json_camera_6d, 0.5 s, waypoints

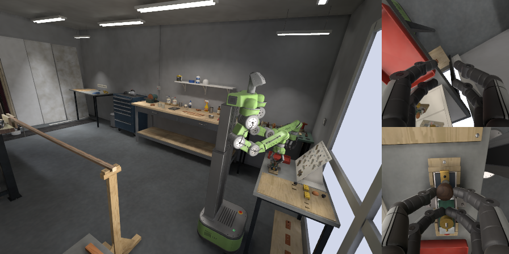R 734 303 1458, -9 94 32, -86 -23 45, 22, tips 19 -19 147, 18 19 146, -18 7 143, -18 -7 143. L 1022 214 1739, -9 94 32, 88 -7 46, 26, tips 18 21 146, 18 -21 147, -18 -21 147, -18 21 147. Base. Camera 766, 8 -94 -32
{"right": {"position": [0.734, 0.303, 1.458], "rotation": [-0.498, 0.235, -0.835, -0.863, -0.229, 0.451], "gripper": 0.022, "thumb": [0.019, -0.019, 0.147], "index": [0.018, 0.019, 0.146], "middle": [-0.018, 0.007, 0.143], "ring": [-0.018, -0.007, 0.143]}, "left": {"position": [1.022, 0.214, 1.739], "rotation": [-0.460, -0.319, 0.829, 0.884, -0.074, 0.462], "gripper": 0.026, "thumb": [0.018, 0.021, 0.146], "index": [0.018, -0.021, 0.147], "middle": [-0.018, -0.021, 0.147], "ring": [-0.018, 0.021, 0.147]}, "base": [0.000, 0.000, 0.000]}

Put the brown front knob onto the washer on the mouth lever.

{"right": {"position": [0.733, 0.315, 1.463], "rotation": [-0.500, 0.236, -0.833, -0.862, -0.229, 0.452], "gripper": 0.007, "thumb": [0.019, -0.009, 0.143], "index": [0.018, 0.005, 0.141], "middle": [-0.018, 0.005, 0.142], "ring": [-0.018, -0.005, 0.142]}, "left": {"position": [1.022, 0.214, 1.739], "rotation": [-0.460, -0.320, 0.828, 0.884, -0.074, 0.462], "gripper": 0.026, "thumb": [0.018, 0.021, 0.146], "index": [0.018, -0.021, 0.147], "middle": [-0.018, -0.021, 0.147], "ring": [-0.018, 0.021, 0.147]}, "base": [0.000, 0.000, 0.000]}
